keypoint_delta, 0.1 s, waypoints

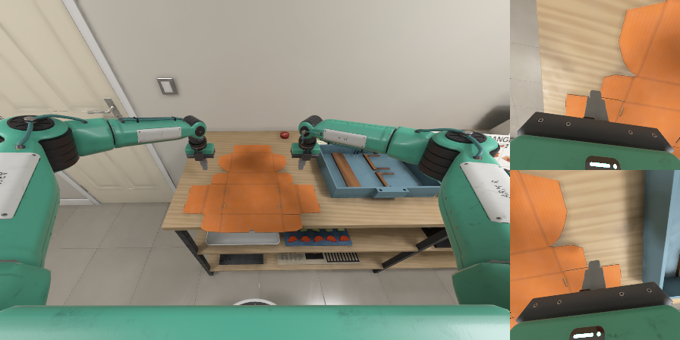R 212 554 557, 1 100 0, 100 -1 0, 0. L -230 554 556, 0 100 0, 100 0 1, 0. Base. Head 0 46. Camera 1493, 0 72 69, 100 0 0

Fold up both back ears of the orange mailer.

R493561503493500500502501500 L499561502501500500501500500 B500501500 E496499
